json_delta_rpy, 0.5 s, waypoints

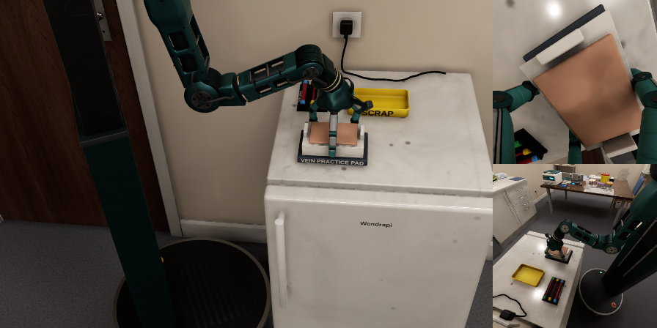R 444 -118 42, 0 1 -100, -100 -5 0, 106, tips 0 -52 153, 69 40 152, -45 26 153. Base. Camera -79 -1205 987, 19 73 -66, 95 -31 -7

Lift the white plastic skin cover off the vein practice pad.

{"arm": {"position": {"x": -1.8, "y": -4.2, "z": 15.8}, "rotation": {"roll": -0.3, "pitch": 0.2, "yaw": -0.2}, "grip": 0.58, "thumb": {"thumb_x": 0.0, "thumb_y": 29.7, "thumb_z": -6.9}, "index": {"index_x": -64.8, "index_y": -37.3, "index_z": -8.6}, "middle": {"middle_x": 46.0, "middle_y": -25.4, "middle_z": -19.0}}, "base": {"forward": -0.1, "left": 0.0, "turn_left": 0.0}}
